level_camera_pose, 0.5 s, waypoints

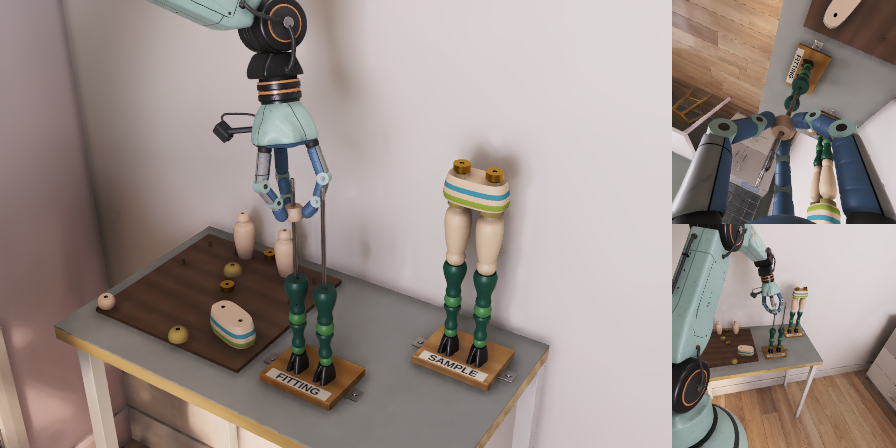R -66 592 1083, 9 95 -31, 70 16 70, 24, tips 0 -20 146, 16 10 145, -19 9 146. Camera 1620, 0 50 87, 100 1 0
R484648521509595469570516570024t500500500i500500500m500500500

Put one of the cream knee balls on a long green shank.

R484665521514588455571523567000t500511496i488492495m514493494
